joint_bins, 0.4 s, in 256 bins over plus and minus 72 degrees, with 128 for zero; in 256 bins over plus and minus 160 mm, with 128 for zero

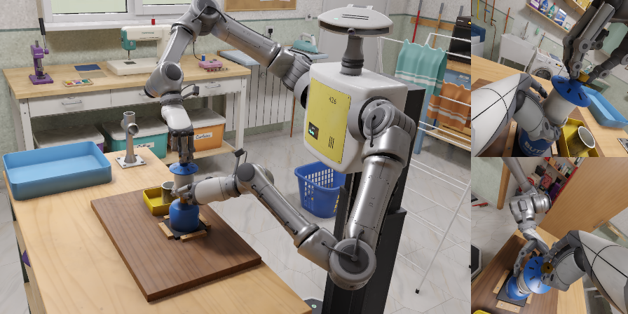R joints 116 52 -124 99 -15 34 106, 571 -27 266, 0 0 -100, 0 100 0, 18, tips 15 31 134, 26 66 135, 7 65 135, -11 47 60. L joints 34 39 -39 125 -161 57 -70, 564 -18 161, 25 -85 -47, -96 -28 0, 43, tips 12 -11 134, 17 -92 135, 7 -48 68, -11 -46 60. Torso joints 789. Base. Camera 919 1141 818, -36 -84 -41, -92 38 4

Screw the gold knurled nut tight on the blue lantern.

128 128 128 128 128 127 129 51 130 118 130 129 133 130 128 132 130 128 128 128 128 128 128 128 128 128 128 69 131 129 128 128 128 128 128 128 128 128 128 128 128 128 128 128
